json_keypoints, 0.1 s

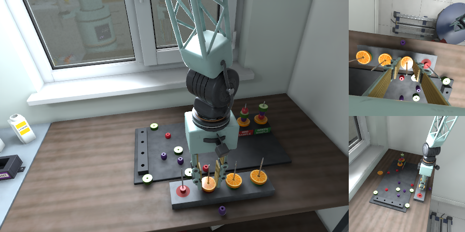R 635 -282 72, 0 0 -100, -53 85 0, 44. Base. Camera 218 -412 659, 69 38 -61, 43 -90 -7
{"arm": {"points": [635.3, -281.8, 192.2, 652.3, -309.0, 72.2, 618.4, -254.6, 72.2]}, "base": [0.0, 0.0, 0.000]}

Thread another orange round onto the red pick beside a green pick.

{"arm": {"points": [635.6, -281.9, 189.1, 656.5, -315.4, 69.1, 614.6, -248.3, 69.2]}}
